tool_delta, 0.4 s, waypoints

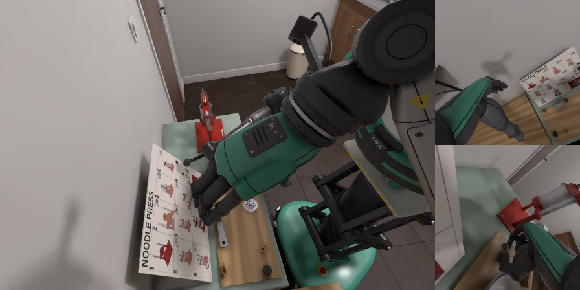R -86 801 606, 19 98 7, -30 -1 96, 8, tips 18 30 107, 18 62 108, 6 45 64, -10 42 58, -21 40 53. L 15 276 155, 0 100 0, 99 0 17, 96, tips 15 12 123, 21 -106 124, 4 -106 125, -13 -107 122, -28 -104 102. Base. Camera 837, -7 75 65, 100 9 0

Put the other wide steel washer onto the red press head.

R389532411492500463492t500503499i501495497m500500500r500500500l500501499 L501501500500500500500 B500500500
